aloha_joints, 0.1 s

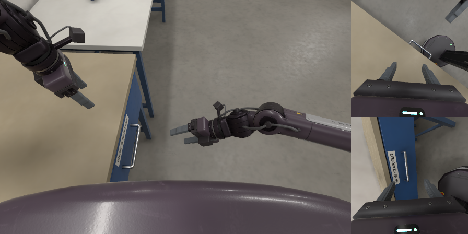R joints 50 62 -85 121 -28 6 135, 354 -18 180, 4 82 -57, -3 -57 -82, 78. L joints 138 67 -125 124 -78 21 85, 411 255 353, 9 -15 -98, -88 -48 0, 69. Torso joints 717. Base. Head 0 60. Camera 121 0 731, 50 0 -87, 0 -100 0
[2.411, 1.161, -2.190, 2.166, -1.354, 0.365, 1.480, 0.63, 0.878, 1.077, -1.488, 2.104, -0.494, 0.100, 2.361, 0.71, 0.717, 0.000, 0.000, 0.000, 0.000, 1.049]

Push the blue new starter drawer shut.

done
